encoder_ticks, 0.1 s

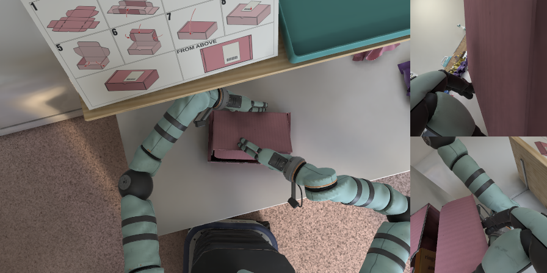R joints 66 50 -37 128 74 -69 34, 500 -15 136, 30 28 -91, 38 84 38, 81, tips 15 -11 103, 18 91 103, 3 92 104. L joints 78 32 -39 65 124 -78 -46, 638 4 49, 12 -32 -94, 12 94 -31, 81, tips 13 11 103, 17 -89 104, 3 -90 105. Torso joints 119. Base. Camera 438 121 1184, 9 0 -100, 3 -100 0
2802,2621,1631,3504,2896,1265,2435,81,15,-11,103,18,91,103,3,92,104,2930,2407,1605,2783,3461,1159,1526,81,13,11,103,17,-89,104,3,-90,105,119,0,0,2048

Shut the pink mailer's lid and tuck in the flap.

2761,2619,1633,3504,2886,1318,2360,81,13,-9,104,18,91,103,3,92,104,2930,2407,1605,2781,3462,1158,1525,81,13,10,104,18,-89,104,4,-90,105,119,0,0,2048
